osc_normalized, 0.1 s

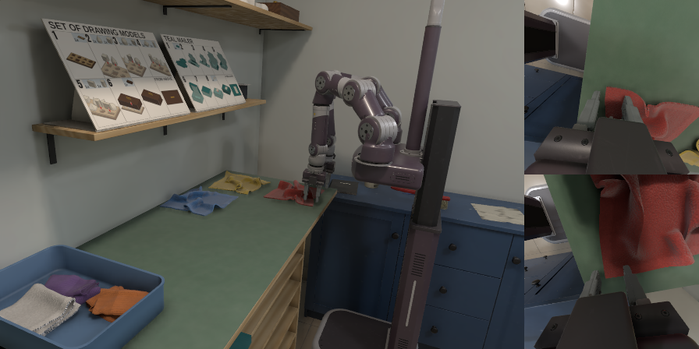R 325 -184 897, 5 0 -100, 100 4 5, 42. L 316 17 897, 5 -3 -100, 99 10 4, 42. Base. Camera -75 1515 1463, 37 -88 -29, -91 -40 5

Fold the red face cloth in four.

[0.001, 0.001, -0.025, -0.006, -0.001, 0.007, 0.10, 0.001, -0.003, -0.028, 0.000, 0.000, 0.000, 0.11, 0.000, 0.000, 0.000]
